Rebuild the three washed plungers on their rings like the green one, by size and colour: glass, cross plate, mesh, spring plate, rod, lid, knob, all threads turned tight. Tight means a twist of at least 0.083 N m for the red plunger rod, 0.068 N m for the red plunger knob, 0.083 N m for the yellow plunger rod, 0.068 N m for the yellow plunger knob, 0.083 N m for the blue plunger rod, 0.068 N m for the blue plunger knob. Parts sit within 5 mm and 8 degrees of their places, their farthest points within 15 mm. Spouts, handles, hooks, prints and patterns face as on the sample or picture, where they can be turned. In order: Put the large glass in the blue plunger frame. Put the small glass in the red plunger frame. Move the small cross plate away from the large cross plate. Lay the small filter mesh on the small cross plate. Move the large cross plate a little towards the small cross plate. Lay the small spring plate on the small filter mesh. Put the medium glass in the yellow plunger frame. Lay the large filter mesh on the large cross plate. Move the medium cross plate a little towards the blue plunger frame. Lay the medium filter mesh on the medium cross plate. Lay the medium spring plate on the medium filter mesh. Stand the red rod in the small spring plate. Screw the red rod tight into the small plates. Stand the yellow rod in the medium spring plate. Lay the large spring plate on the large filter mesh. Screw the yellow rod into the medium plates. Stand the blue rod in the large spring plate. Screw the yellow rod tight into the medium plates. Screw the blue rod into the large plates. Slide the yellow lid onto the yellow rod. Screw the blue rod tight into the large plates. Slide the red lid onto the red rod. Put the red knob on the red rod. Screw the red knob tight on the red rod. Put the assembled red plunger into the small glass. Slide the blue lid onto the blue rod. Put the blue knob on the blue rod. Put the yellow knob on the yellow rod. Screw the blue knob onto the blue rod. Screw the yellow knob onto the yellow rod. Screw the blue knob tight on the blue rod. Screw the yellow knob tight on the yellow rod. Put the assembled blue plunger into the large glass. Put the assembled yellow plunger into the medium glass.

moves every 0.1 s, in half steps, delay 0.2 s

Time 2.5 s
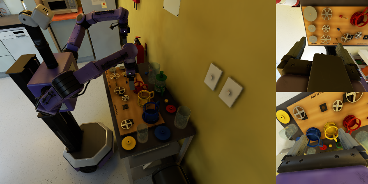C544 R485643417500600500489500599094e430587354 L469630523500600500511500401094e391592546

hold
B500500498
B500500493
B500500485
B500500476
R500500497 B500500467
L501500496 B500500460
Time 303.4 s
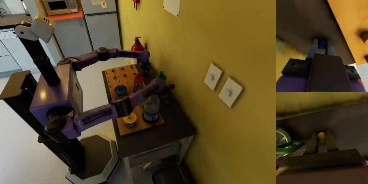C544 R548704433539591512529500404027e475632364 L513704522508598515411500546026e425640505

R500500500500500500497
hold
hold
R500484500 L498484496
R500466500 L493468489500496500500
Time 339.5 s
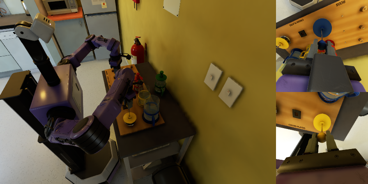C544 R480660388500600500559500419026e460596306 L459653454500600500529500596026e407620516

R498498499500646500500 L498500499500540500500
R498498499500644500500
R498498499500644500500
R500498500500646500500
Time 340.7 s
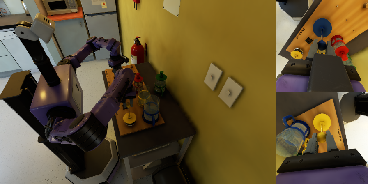C544 R480660387500600500400500494026e458593307 L459653454500600500563500577026e409623516

hold
R500498500
hold
hold
L500502500
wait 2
R500498500500502500510 L500502500500502500510
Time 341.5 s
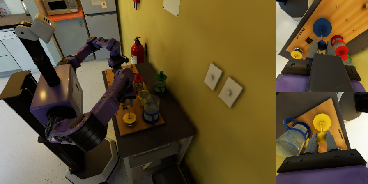C544 R480660387500600500400500497026e458593307 L459653454500600500563500577026e409623516

R500498500500502500509 L500502500500502500509
hold
hold
hold
hold
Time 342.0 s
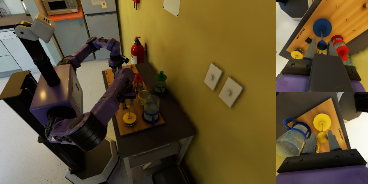C544 R480660387500600500400500498035e458593307 L459654454500600500564500577035e409624516

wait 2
R500498500 L500498500
R500488500 L500486500
R500472500 L499472502500498500500
R498448499 L494448513500492500500e489474501
R498432499 L488434531500484500500
R497430500 L479440558500472500500
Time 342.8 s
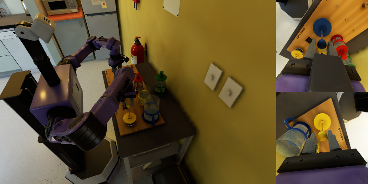C544 R480658387500600500400500498035e458592307 L459651454500600500564500577035e409623516

R499442502500500500509 L473460578500462500500
R499464502 L468482592500456500500
L467494599500454500500
L467500599500452500500
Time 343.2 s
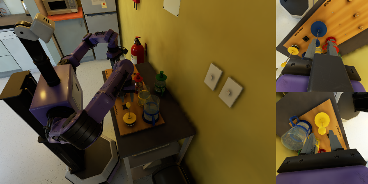C544 R480647387500600500400500498044e455589307 L456643463500600500551500586035e403618518

L467504599500452500500
L465504598500452500500
L467504599502452501500
L467504599502450501500
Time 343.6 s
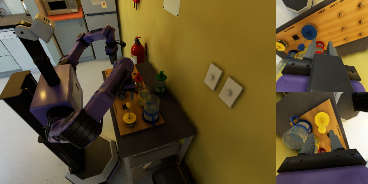C544 R480646387500600500400500498044e455589307 L451643479500600500527500596035e389619523

L467504599502450501500
L467504599500452500500
L465504598500452500500
L468504595500454500500
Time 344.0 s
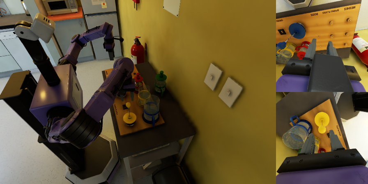C544 R480646387500600500400500498044e455589307 L445643494500600500500500600035e376622526

L470504586502458501500
L478504569502466501500
L484502549502476501500
L490502528
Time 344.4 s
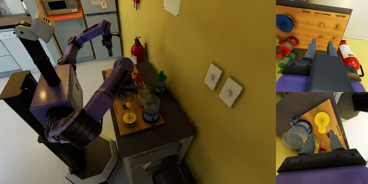C544 R480646387500600500400500498044e455589307 L440644509500600499476501597035e367626526

hold
hold
hold
hold
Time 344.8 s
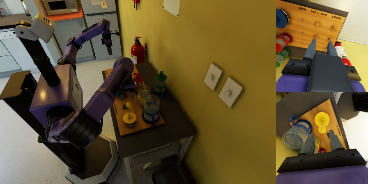C544 R480646387500600500400500498044e455589307 L438644514500600500468500595035e364628526

R497492510500494500500
R493484525500488500500
R483478553500476500500
R476478578500466500500
R471484597500456500500
R470490609500452500500
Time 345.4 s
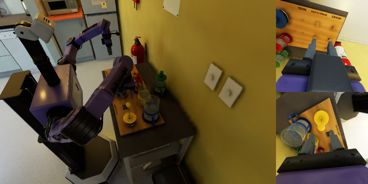C544 R479644390500600500400500493044e455587310 L438644514500600500468500595035e364628526

R469496613500448500500
R466498613502448501500
R466500613502448501500
R466498613502448501500
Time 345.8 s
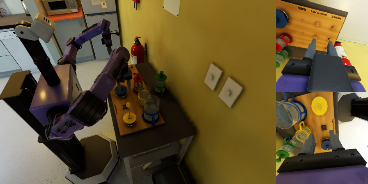C544 R474642406500600499405500469044e458584325 L438644514500600500468500595035e364628526

R465500615503448500500
R466500616503448500500
R466500616503448500500
R467500615500448500500
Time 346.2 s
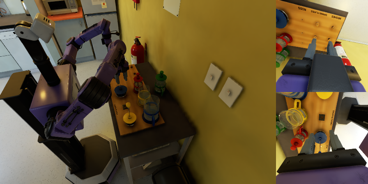C544 R469642424500600499418499443044e459584341 L438644514500600500468500595035e364628526

R468506610500450500500
R469512603501452498500
R475518582503462500500
R483520560503472500500
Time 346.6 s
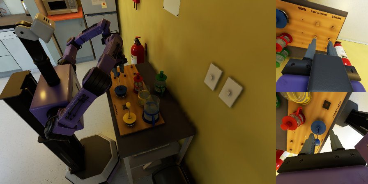C544 R463642442500600499437499422044e456587359 L438644514500600500468500595035e364628526

R492516532
R499508514
hold
hold
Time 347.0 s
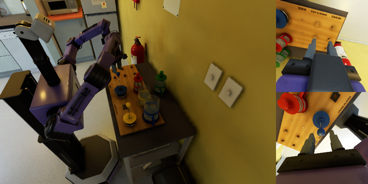C544 R459645454500600500452500412044e454591370 L438644514500600500468500595035e364628526

hold
R500508500
R501516498
R501532498
R501540498
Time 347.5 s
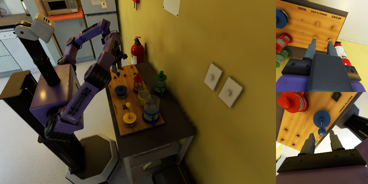C544 R459645455500600500453500412044e454591371 L438644514500600500468500595035e364628526

R501540498
R500532500
R500520500
hold
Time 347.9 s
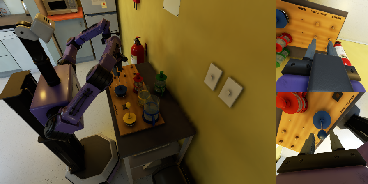C544 R460651454500600500453500412044e455593371 L438644514500600500468500595035e364628526

hold
hold
R500500500500500500480
hold
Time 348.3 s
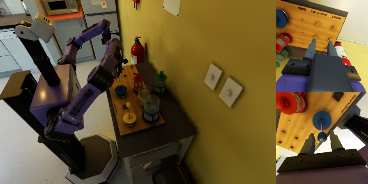C544 R460653455500600500453500412044e456594371 L438644514500600500468500595035e364628526

hold
R500500500500500500496
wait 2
R500492497
R500486497
R501476498
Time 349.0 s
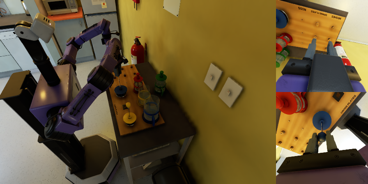C544 R460653455500600500453500412026e456594371 L438644514500600500468500595035e364628526

R500466497
R505450484
R512432463
R527418434
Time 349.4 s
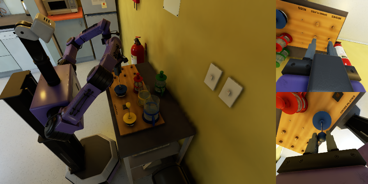C544 R460651454500600500453500412026e456593370 L438644514500600500468500595035e364628526

R538410410
R550408396
R558410392
R565412393
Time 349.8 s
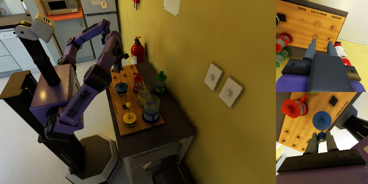C544 R463639447500600500453500412026e455588363 L438644514500600500468500595035e364628526

R570412397
R577412400
R582412404
R588414409
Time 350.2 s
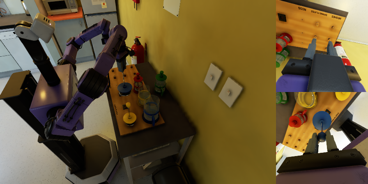C544 R473625430500600501453500412026e455582349 L438644514500600500468500595035e364628526

R594416414
R605428417
R614442422
R620468427
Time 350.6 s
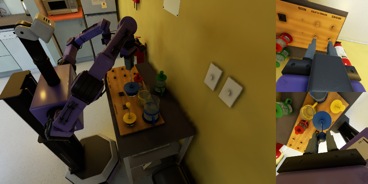C544 R487612416499600500453500412026e453580342 L438644514500600500468500595035e364628526

R618492436
R597512449 L500500500500498500500
R569520465
R538518482
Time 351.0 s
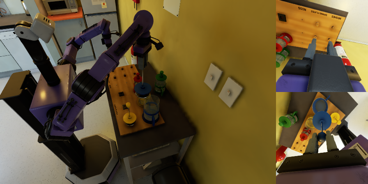C544 R505605404499600500453500412026e454581345 L438644514500600500468500595035e364628526

hold
hold
hold
hold
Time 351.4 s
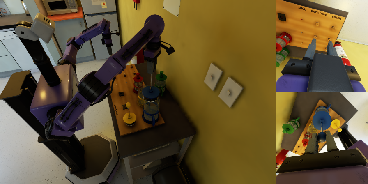C544 R514608400500600500453500412026e457584346 L438644514500600500467500594035e364628526

R498502493504500498500
R497506485509500495500
R494512469519500489500
R492514458524500486500
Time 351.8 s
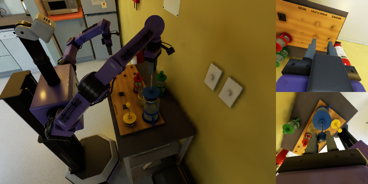C544 R514608400500600501453501412026e457584346 L438644514500600500467500594035e364628526

R490514458526500487500e494506380
R491510467522500489500
R492514481
R495518491
